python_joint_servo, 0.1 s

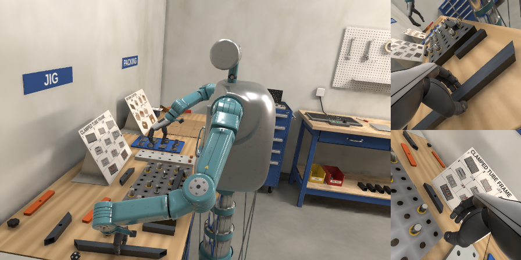R joints 66 69 -88 135 35 -58 59, 381 -220 168, 0 0 -100, 94 35 0, 30, tips 15 24 124, 24 70 125, 7 70 125. L joints 10 53 -11 71 92 -82 -102, 341 437 22, 0 0 -100, -8 100 0, 31, tips 16 -25 123, 24 -71 125, 7 -72 125. Torso joints 430. Base. Camera 47 1239 733, 9 -95 -30, -99 -12 10
right.servo_j([1.155, 1.204, -1.539, 2.349, 0.614, -1.004, 1.028])
right.gripper.move(0.030)
right.move_thumb(0.015, 0.024, 0.124)
right.move_index(0.024, 0.070, 0.125)
right.move_middle(0.007, 0.070, 0.125)
left.servo_j([0.167, 0.917, -0.187, 1.232, 1.613, -1.436, -1.773])
left.gripper.move(0.031)
left.move_thumb(0.016, -0.025, 0.123)
left.move_index(0.024, -0.071, 0.125)
left.move_middle(0.007, -0.072, 0.125)
torso.move(0.430)
base.move(0.000, 0.000, 0.000)

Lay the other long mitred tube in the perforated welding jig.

left.servo_j([0.169, 0.913, -0.189, 1.225, 1.609, -1.434, -1.778])
left.gripper.move(0.035)
left.move_thumb(0.015, -0.022, 0.124)
left.move_index(0.024, -0.072, 0.125)
left.move_middle(0.006, -0.072, 0.125)
